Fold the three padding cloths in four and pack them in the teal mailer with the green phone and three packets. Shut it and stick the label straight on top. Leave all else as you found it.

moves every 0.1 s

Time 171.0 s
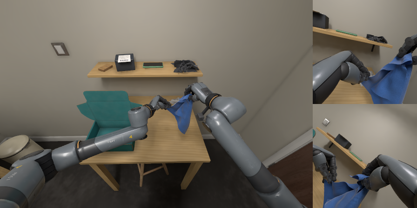C542 R539593364478578558472438573000t515543622i524556624m506557625r487551621e597614251 L516612367578558523514520403000t514455623i524450625m506449626r487453621e408597282 E500542

R503504500498496501500 L495488499503505511500
R502504501499496501500 L497487498505503512500
R502505500499496501500 L499486498506502512500
R501505500498496502500 L500486498506502511500
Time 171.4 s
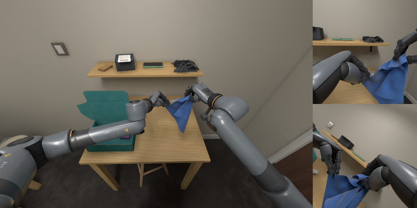C542 R540595364473579555468439572000t515543622i524556624m506557625r487551621e601611250 L515607366568570523505528404000t514455623i524450625m506449626r487453621e405586287 E500542

R501506501498496502500 L499485498506502511500
R501505501498496502500 L499486498506502512500
R501505500498496502500 L499486498507502512500
R501505500498496501500 L500486497507503511500e499480508
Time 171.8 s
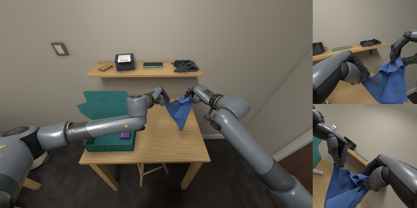C542 R540597364467580551466440572000t516543622i524556624m506557625r487551621e604608250 L514602365556578529496537407000t514455623i524450625m506448626r487453621e404579290 E500542

R502506500498496501500 L500486497506503511500
R501506500498496502500 L499486498506502512500
R501506500498496502500 L499486498506502512500
R501505500499496502500 L500486498506502511500
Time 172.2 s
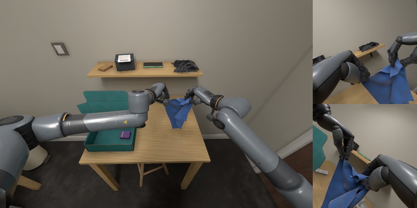C542 R541600364463580546463441572000t516543622i524556624m506557625r487551621e608605250 L513596365543584534486544411000t514455623i524450625m506448626r487453621e404570294 E500542

R501505501499496502500 L500487498506502511500
R501506501498496502500 L499487498507502511500
R501505500498496501500 L499486497507502511500
R501505500498496501500 L499487497506502511500
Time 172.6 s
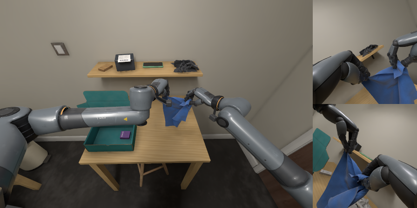C542 R541602364458580542460442571000t515543622i524556624m506557625r487551621e611601250 L512590364530586542475549417000t514455623i524450625m506448626r487453621e405564296 E500542

L500492499503501507500
hold
L500500500
hold
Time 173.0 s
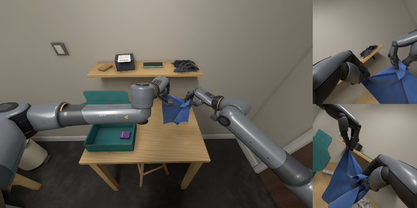C542 R541603364457581540459443571000t515543622i524556624m506557625r487551621e612599251 L512588364525586544471550418000t514455623i524450625m506448626r487453621e405562296 E500542

hold
hold
R500500500498500500500t503508497i499493498
R499499500496501500500t502499499i500500499m500502499r499507501
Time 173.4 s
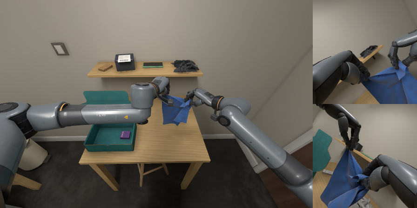C542 R541603364457581539459443571000t516543622i524556624m506557625r487551621e612599251 L512588364525586544471550418000t514455623i524450625m506448626r487453621e405562297 E500542

R499499501495501500500t501485501i501512500m500512500r499513501
R498499501495501500500t501476501i501515500m500517500r498523500
R499499500495501499500t500478502i502517501m500515501
R499499500495501499500
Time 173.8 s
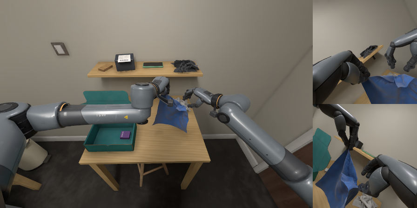C542 R541603364458584534460449576032t517523624i526570625m506572624r485572621e612598253 L512588364525586544472550418000t514455623i524450625m506448626r487453621e405562296 E500542

R498498500495501500500t500495500
R498499500495501500500
R499499501495501500500
R500499501495501500500
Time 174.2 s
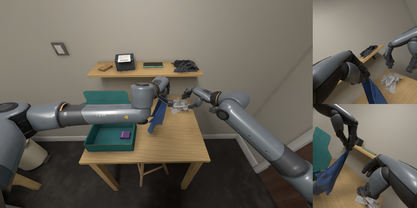C542 R540603364458587528461455580041t517518624i526575625m506575625r485576621e612597256 L512588364525586544472550418000t514455623i524450625m506448626r487453621e405562296 E500542

R508501499494502503500
R516503497492503507500
R520504496491503509500
R520504496491503508500
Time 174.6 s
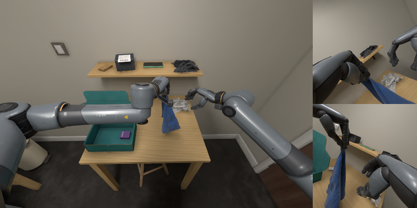C542 R545604363452585520467462586041t517518624i526575625m506575625r485576621e614596254 L512588364525586544471550418000t514455623i524450625m506448626r487453621e405562296 E500542

R519504496491504508500
R519504497491504508500
R520504497491503508500
R518505496491503509500t500502500i500499500m500499500r500498500
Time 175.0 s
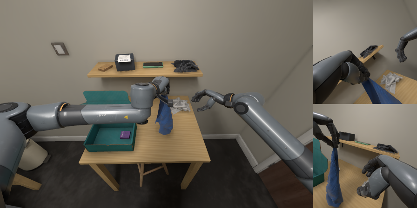C542 R554605361443581511476471593041t517518624i526575625m506575625r485576621e615595251 L512588364525586544472550418000t514455623i524450625m506448626r487453621e405562296 E500542

R511510497492504510500t500506499i500497499m500498499
R502516497492505511500t500502500i500498500m500498500
R498519497493506512500t500504500i500498500m500499500
R497520497493506512500t500498500i500500501
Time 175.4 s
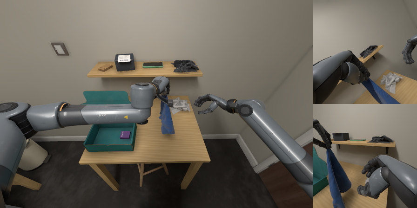C542 R556611359430572506488479597035t517522623i526573625m506573625r485574621e614598247 L512588364525586544471550418000t514455623i524450625m506448626r487453621e405562296 E500542

R497520497492506511500t500499500
R498520496492506511500
R498519496493506512500
R498519496493506512500i500500499
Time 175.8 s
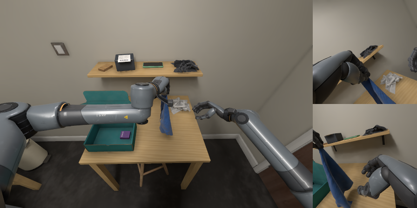C542 R554619358419559506499490599036t517521623i526573625m506573625r485574621e610603243 L512588364525586544471550418000t514455623i524450625m506448626r487453621e405562296 E500542

R497520497493506512500
R497519497493506511500
R498511498496503507500
R499504499498501502500
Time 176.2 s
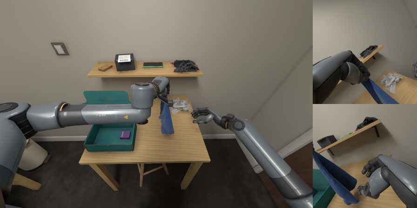C542 R553626357412547507508499600036t517521623i526573624m506573625r485574621e607608240 L512588364525586544471550418000t514455623i524450625m506448626r487453621e405562296 E500542

R500500500
hold
hold
hold
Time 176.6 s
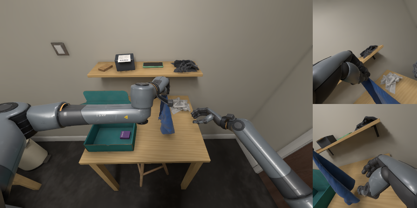C542 R553626357412547507508500600036t517521623i526573624m506573625r485574621e607608240 L512588364525586544471550418000t514455623i524450625m506448626r487453621e405562296 E500542

hold
hold
hold
hold
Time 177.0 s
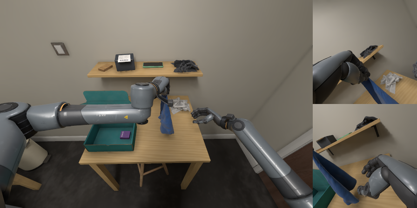C542 R553626357412547507508500600036t517521623i526573624m506573625r485574621e607608240 L512588364525586544471550418000t514455623i524450625m506448626r487453621e405562296 E500542

hold
hold
hold
hold
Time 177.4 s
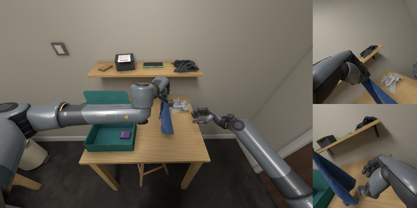C542 R553626357412547507508500600036t517521623i526573624m506573625r485574621e607608240 L512588364525586544471550418000t514455623i524450625m506448626r487453621e405562296 E500542

hold
hold
hold
hold
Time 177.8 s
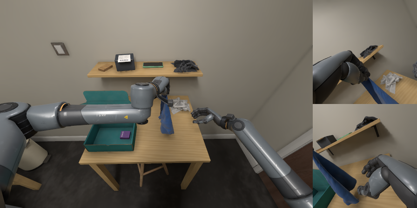C542 R553626357412547507508500600036t517521623i526573624m506573625r485574621e607608240 L512588364525586544471550418000t514455623i524450625m506448626r487453621e405562296 E500542

hold
hold
hold
hold
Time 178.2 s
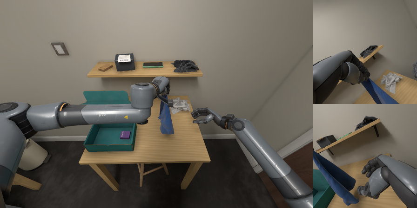C542 R553626357412547507508500600036t517521623i526573624m506573625r485574621e607608240 L512588364525586544471550418000t514455623i524450625m506448626r487453621e405562296 E500542

hold
hold
hold
hold
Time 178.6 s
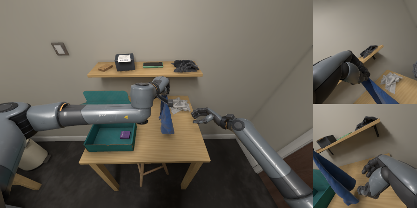C542 R553626357412547507508500600036t517521623i526573624m506573625r485574621e607608240 L512588364525586544471550418000t514455623i524450625m506448626r487453621e405562296 E500542

hold
hold
hold
hold
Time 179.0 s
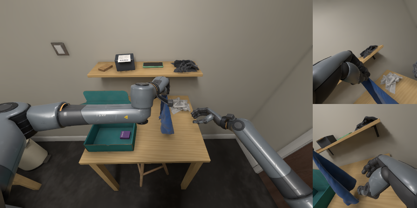C542 R553626357412547507508500600036t517521623i526573624m506573625r485574621e607608240 L512588364525586544471550418000t514455623i524450625m506448626r487453621e405562296 E500542

hold
hold
hold
L500498498500507502500e494491497
L500497497499514503500
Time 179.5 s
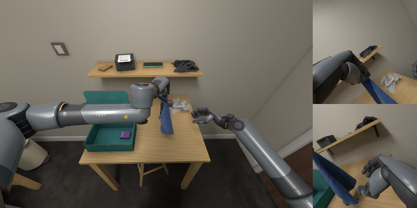C542 R553626357412547507508500600036t517521623i526573624m506573625r485574621e607608240 L512588363526587543468549419000t514455623i524450625m506448626r487453621e404561296 E500542

L499496496499516504500
L499497496499516504500
L499496497499516503500
L499496497498515503500
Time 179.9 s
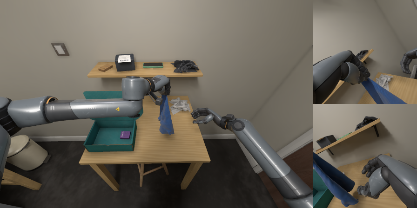C542 R553627357412547507508500600036t517521623i526573624m506573625r485574621e607608240 L512587362530589534447546429000t513455623i524450625m506448627r487453621e400555293 E500542

L500495497498515503500
L500496497498516504500
L500496497499516504500e502463497
L500496496499516503500e506460497
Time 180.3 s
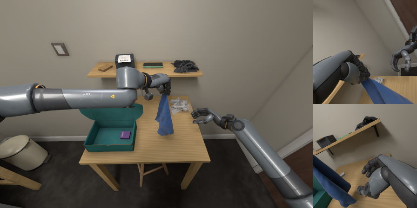C542 R553626357412547507508500600036t517521623i526573624m506573625r485574621e607608240 L512586360532591525429541443000t513454623i524450625m506447627r487453621e400542292 E500542

L500496497498514503500
L501496497498512503500
L500496499499510503500e516463497
L498497500500508502500e512478499
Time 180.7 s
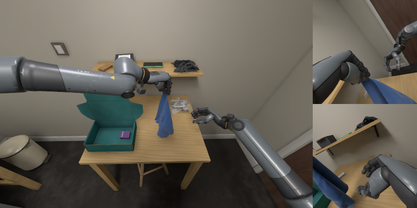C542 R553626357412547507508500600036t517521623i526573624m506573625r485574621e607607240 L512584359533593517418537456000t513454623i524451625m506447627r487453621e405524291 E500542

L500499497499508502500e506494502
L501498497499509502500
L500499496499512502500m500515492
L499499497500515501500
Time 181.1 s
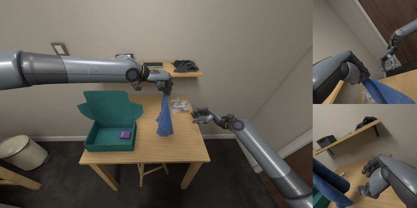C542 R553626357412547507508500600036t517521623i526573624m506573625r485574621e607608240 L512583358532594512412534469000t512453622i524451624m506446628r487453621e405529293 E500542

L499499497501517500500
L499499497501518499500t507477488
L499499497501518499500i499512494
L500499497501519499500e511518510
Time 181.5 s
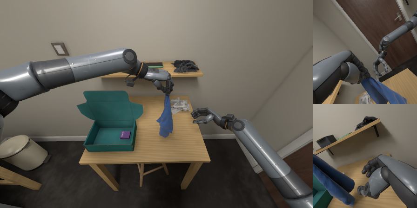C542 R553626357412547507508500600036t517521623i526573624m506573625r485574621e607608240 L512583356536593504407536493000t513450621i523454623m506444629r487453621e406542297 E500542

L500499498501519499500
L501499497501518499500
L500499497501518499500
L500499497501518499500
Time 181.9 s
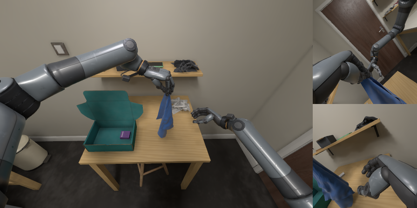C542 R553626357412547507508500600036t517521623i526573624m506573625r485574621e607607240 L512582355537593496409537520000t513449621i523454623m506444629r487453621e412548301 E500542

L500499497501518500500
L500499497501518500500e523501510
L501498497502518499500
L501498497502518499500t507479489
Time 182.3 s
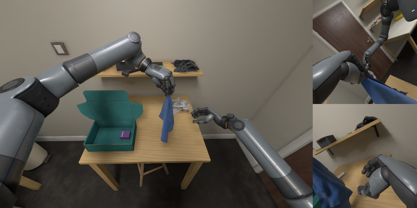C542 R553626357412547507508500600036t517521623i526573624m506573625r485574621e607607240 L512581353536592488417538542000t513449621i523454623m506444629r487453621e421549305 E500542

L500499497501518500500
L500499497501518500500
L501499497501514500500
L501500498500507500500
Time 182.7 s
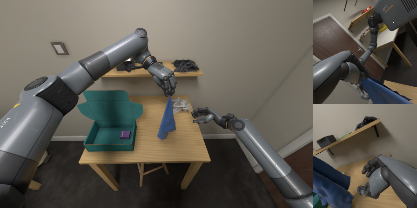C542 R553626357412547507508500600036t517521623i526573624m506573625r485574621e607607240 L512580352533592480433538564000t513449621i523454623m506444629r487453621e432550308 E500542

hold
hold
hold
hold
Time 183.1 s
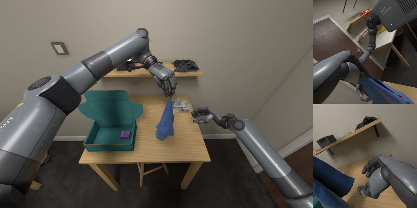C542 R553626357412547507508500600036t517521623i526573624m506573625r485574621e607607240 L512580352533592480434538565000t513449621i523454623m506444629r487453621e434550308 E500542

hold
hold
hold
hold
